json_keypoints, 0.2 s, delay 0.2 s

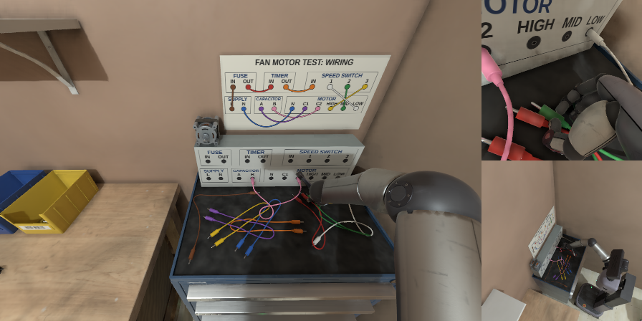R 636 -225 963, 31 27 -91, 49 -87 -9, 2, tips 15 27 91, 16 47 92, 5 36 61, -8 34 54. Base. Head 6 38. Camera 136 7 1530, 79 8 -61, 10 -100 0
{"arm": {"points": [598.9, -257.5, 1072.9, 630.8, -215.6, 964.5, 641.5, -234.9, 962.4], "thumb": [14.6, 26.8, 90.7], "index": [16.2, 46.9, 91.8], "middle": [4.8, 36.2, 60.6], "ring": [-8.5, 33.7, 53.6]}, "base": [0.0, 0.0, 0.000], "head": [0.099, 0.661]}

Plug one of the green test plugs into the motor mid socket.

{"arm": {"points": [599.6, -257.5, 1084.5, 631.8, -215.8, 976.3, 641.5, -233.1, 974.3], "thumb": [16.7, 41.0, 83.3], "index": [18.8, 32.8, 82.9], "middle": [5.5, 36.2, 56.2], "ring": [-8.5, 33.7, 50.9]}, "head": [0.098, 0.661]}
